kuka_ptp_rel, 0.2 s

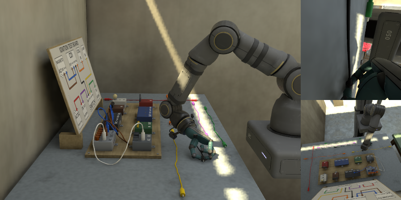R joints 5 53 -14 101 35 87 122, 338 22 4, 2 77 -64, -100 3 0, 3, tips 15 27 90, 15 48 92, 6 37 54. Torso joints 521. Base. Camera 500 1036 470, 1 -97 -26, -100 -1 1

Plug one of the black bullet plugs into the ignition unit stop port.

PTP_REL {A1 -0.11, A2 -0.80, A3 -0.11, A4 0.37, A5 -0.13, A6 0.36, A7 0.22}
GRIP(0.0)
SET_middle({middle_x 0.0, middle_y 1.0, middle_z -0.5})
